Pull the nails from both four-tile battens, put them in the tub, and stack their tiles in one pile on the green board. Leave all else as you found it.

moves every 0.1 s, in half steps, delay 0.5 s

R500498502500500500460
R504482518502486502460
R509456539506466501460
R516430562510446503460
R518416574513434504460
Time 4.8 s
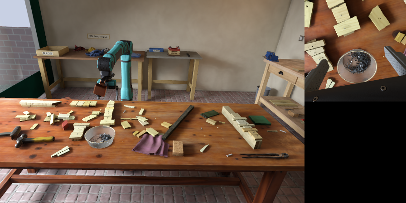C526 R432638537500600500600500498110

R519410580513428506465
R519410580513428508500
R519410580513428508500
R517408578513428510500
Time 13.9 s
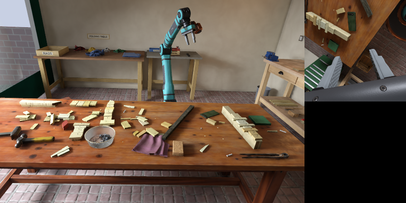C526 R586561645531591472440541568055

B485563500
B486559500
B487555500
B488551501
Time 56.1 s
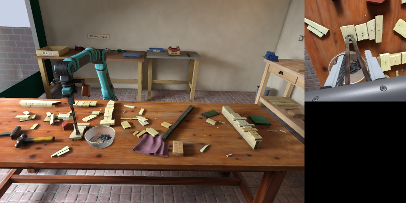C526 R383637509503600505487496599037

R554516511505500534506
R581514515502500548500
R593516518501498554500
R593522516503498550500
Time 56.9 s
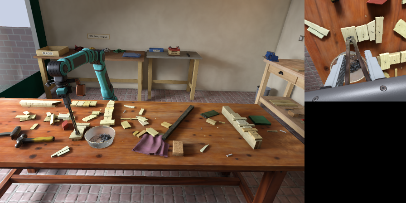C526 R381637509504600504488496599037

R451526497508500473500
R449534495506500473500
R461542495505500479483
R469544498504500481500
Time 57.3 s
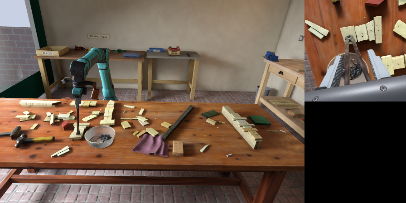C526 R393637510482598503489495599048

R465544497507500479500
R455544496510500472500
R451544495512500470500
R445544495512500466494
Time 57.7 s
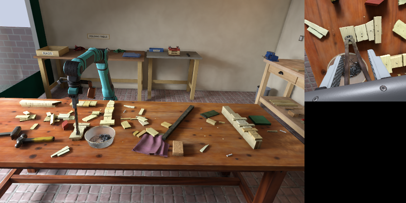C526 R388637510492600504488495599047

R445544497512500466500
R457542498510500472500
R480538501510500487500
R519526506508500511500
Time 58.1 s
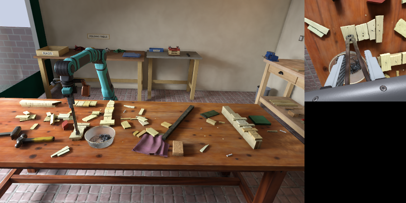C526 R383637509503600504487497599037

R554516511505500534506
R581514515502498548500
R593516518501498554500
R591522516501498550500
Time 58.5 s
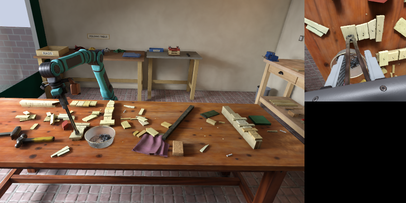C526 R374638508520598506486497599037

R581526513502500546512
R556528511504500532500
R527524506504500516500
R484524500503500492500
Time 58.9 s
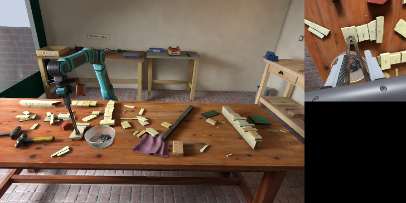C526 R381637508504600504488497599037

R453522494500498472495
R450520487496498470500
R465520479495500478500
R486520474497500490497
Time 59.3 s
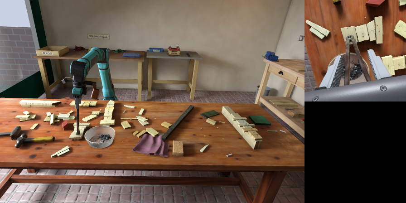C526 R393637510482598502489496599049

R498518472
R501518480
hold
hold
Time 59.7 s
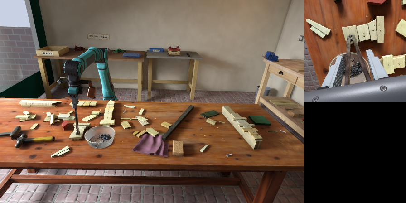C526 R387637508493600500488499599044

hold
R498532502500500500494
R496546503500500502460
R492548503502500498500
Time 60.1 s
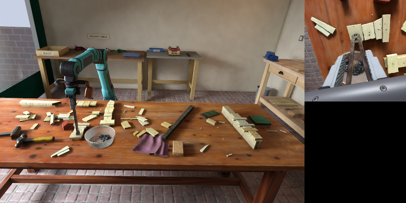C526 R387637505495600499488501599041

R483548496501500494500
R465544493504500481500
R446540491506500469500
R430538489507500459500
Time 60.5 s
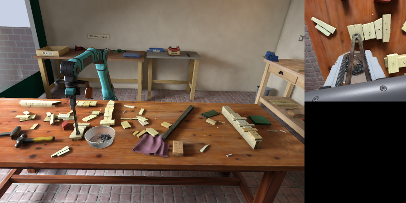C526 R387637505495600499488500599031

R426538490506502457500
R445534493506502469500
R473530498
R516520502501500504500
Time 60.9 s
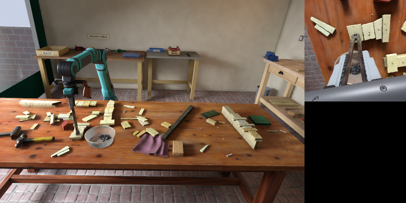C526 R385637505500600499487501599029

R551512507499500520500
R576508510496500533500
R586510511495500537500
R570512509496500531500
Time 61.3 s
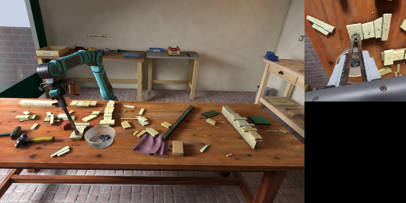C526 R374638503523597503488500599029

R545516506497500523500
R521516503
hold
hold
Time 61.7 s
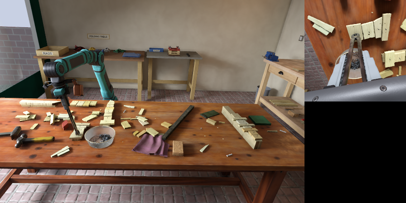C526 R382637504507600501488500599029

hold
hold
R504518499501500504510
R504518497499500506505
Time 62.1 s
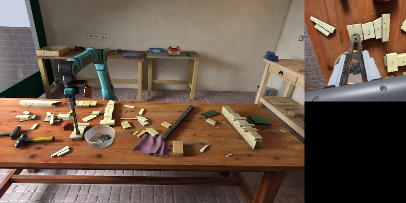C526 R387637505497600499488500599029

R504520497499500508500
R502520500
R500522502500500502500
R500524502502500500466
R496524501502500498500
R489526495501500494500
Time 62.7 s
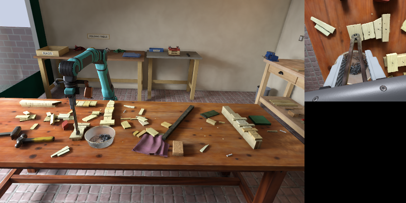C526 R387637505496600499488500599034

R473526496502500484500
R457526494502500473500
R444528491503500465500
R442530492503500463500
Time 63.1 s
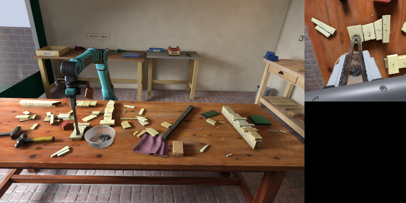C526 R387637505493600499488500599030

R457528494502500473500
R479526497
R512518502500500500500
R543512504497500510500
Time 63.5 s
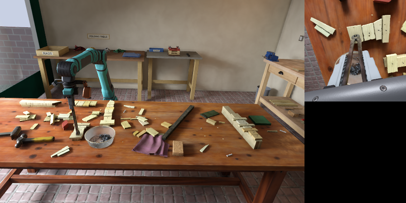C526 R384637504499600500488500599029

R564510508497500521500
R572510508497500525500
R557512506497500523500
R539514505498500516510
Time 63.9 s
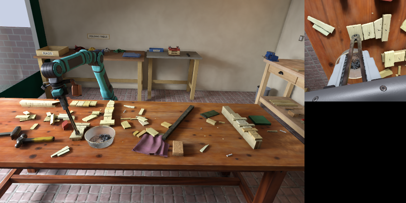C526 R377638503516599502488500599029

R521516503497500510505
R510516501497500508500
R502516502
R500516502
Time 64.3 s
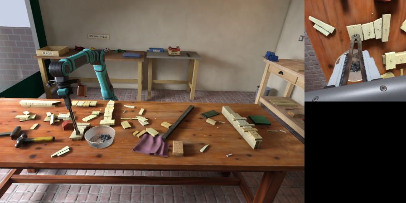C526 R384637504502600501488500599029

R500520502
R500524502502500500500
R496524501502500498466
R488524500503500494500
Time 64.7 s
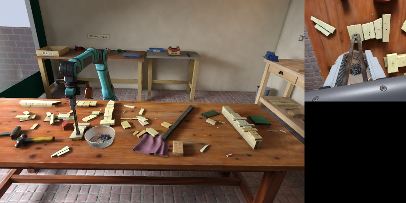C526 R388637504495600499488500599039

R473524494502500484500
R457524494502500473500
R445528493503500465500
R443528494503500465500
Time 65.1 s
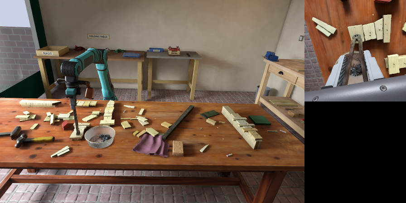C526 R388637505493600498488501599034

R457528496502502473500
R479524497
R512518500500502502500
R541512505500500512500
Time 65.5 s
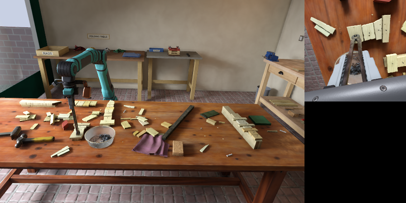C526 R385637504500600500487500599029

R564510508497500523500
R570510509498500527500
R557512506497500523500
R537514503498500518510
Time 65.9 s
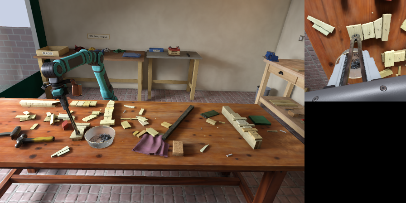C526 R377638504517599502488500599029

R518516502498500514505
R506516501498500512500
R500516502497500510500
hold
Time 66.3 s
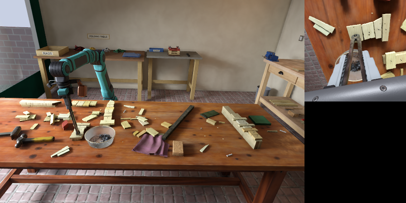C526 R383637504504600501488500599029

hold
hold
hold
R496514501502500500466
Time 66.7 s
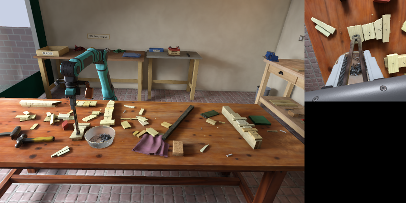C526 R388637504493600499488500599034

R494516501
R492518497
R486518498501500496500
R469520496500500488500
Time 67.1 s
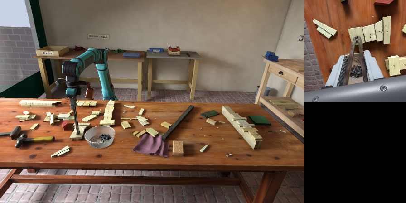C526 R388637505491600498488501599034

R451522495503500477500
R432524491504500469500
R422526490505500463500
R418530491505500461500
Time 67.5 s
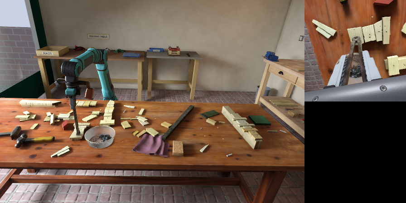C526 R387637505491600499488500599029

R418532491505500459500
R424536492505500461500
R432536493505500459500
R439538494505500461500
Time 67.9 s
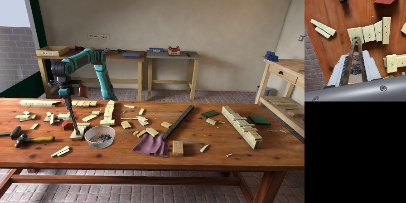C526 R379638503507600501488500599029

R447536495503500465500
R457532496502500471500
R469526498501500478500
R482514500500500486500
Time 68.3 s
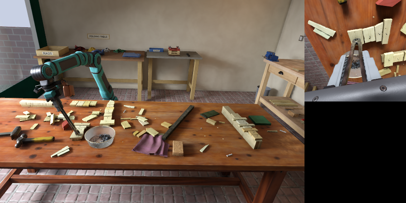C526 R366641502530595504488500599029

R490500503
R503484504501500504500
R515468504500500514500
R537450505497500525500
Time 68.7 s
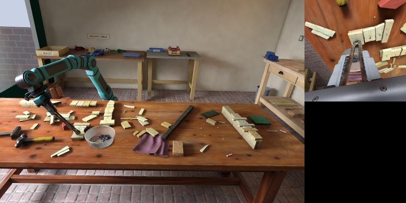C526 R359646501545589506488500599029

R558438508495500535500
R578432512494500545500
R593432514493500549500
R601436515493500551500
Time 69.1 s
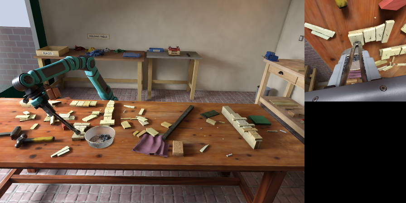C526 R358647501548588506488500599029

R607442514493500549500
R605448514494500547500
R601456515494500543500
R586468513495500537500
